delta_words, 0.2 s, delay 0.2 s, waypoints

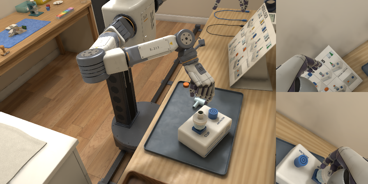R 168 615 663, -13 98 -12, 68 0 -73, 31, tips 15 14 125, 15 77 126, 6 44 74, -10 40 66, -22 40 59. L 346 425 1004, 0 100 0, -91 0 42, 96, tips 15 12 123, 21 -106 124, 4 -106 125, -13 -107 122, -28 -104 102. Camera 796, -7 65 76, 99 10 0

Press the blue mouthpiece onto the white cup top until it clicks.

R right 4 down 17 away 29 tipnear 3 ccw 17 tipleft 2 close 5t500505499i500496500m500500499r500500500l500500500 L right 0
